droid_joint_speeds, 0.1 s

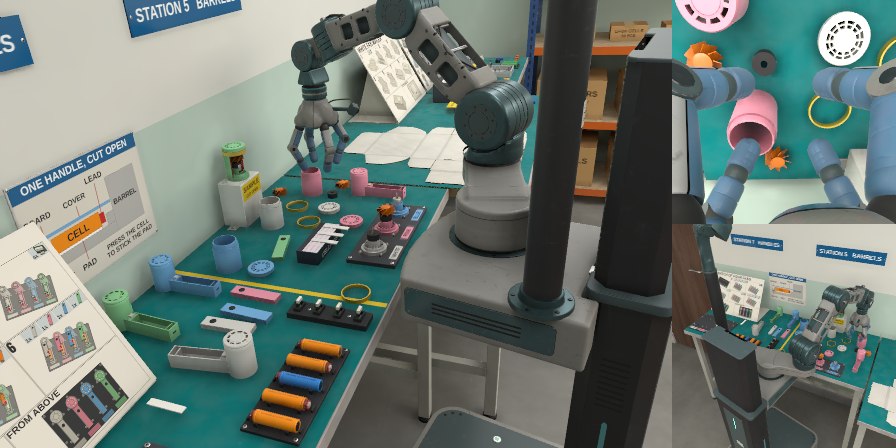R joints 68 -59 39 78 -3 64 -64, 580 -221 107, -1 2 -100, 55 83 2, 65, tips 0 -42 157, 42 0 157, 0 42 157, -42 0 157. Torso joints 573. Base. Camera -200 849 592, 51 -73 -45, -84 -54 -8

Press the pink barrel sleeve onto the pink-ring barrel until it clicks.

[-0.44, 0.56, 0.41, -0.65, 0.08, 0.25, -0.19, 0.59, 0.000, 0.000, 0.000, 0.000, 0.000, 0.000, 0.000, 0.000, 0.000, 0.000, 0.000, 0.000, 0.000, 0.000, 0.000, 0.00]
